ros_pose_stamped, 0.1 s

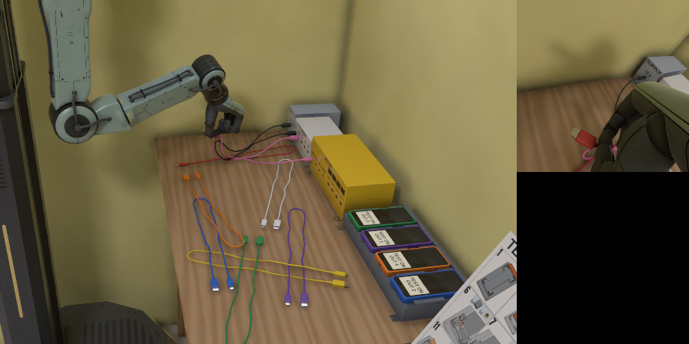R 414 173 79, -18 7 -98, 77 62 -10, 0, tips 22 47 130, 25 64 131, 8 52 85, -13 49 76. Base. Camera 158 -1333 830, 22 84 -49, 97 -22 5
pose: {position: {x: 0.4141, y: 0.1732, z: 0.0793}, orientation: {x: -0.433, y: -0.896, z: 0.007, w: 0.100}}
gripper: {position: 0.0000}
thumb: {thumb_x: 0.0222, thumb_y: 0.0470, thumb_z: 0.1297}
index: {index_x: 0.0249, index_y: 0.0635, index_z: 0.1313}
middle: {middle_x: 0.0080, middle_y: 0.0524, middle_z: 0.0852}
ring: {ring_x: -0.0134, ring_y: 0.0493, ring_z: 0.0760}
base: {forward: 0.0000, left: 0.0000, turn_left: 0.000}

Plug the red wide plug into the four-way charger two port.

pose: {position: {x: 0.4326, y: 0.1708, z: 0.0842}, orientation: {x: -0.546, y: -0.831, z: -0.012, w: 0.103}}
thumb: {thumb_x: 0.0231, thumb_y: 0.0519, thumb_z: 0.1270}
index: {index_x: 0.0258, index_y: 0.0588, index_z: 0.1287}
middle: {middle_x: 0.0079, middle_y: 0.0523, middle_z: 0.0850}
ring: {ring_x: -0.0133, ring_y: 0.0493, ring_z: 0.0759}
base: {forward: 0.0001, left: 0.0000, turn_left: 0.000}
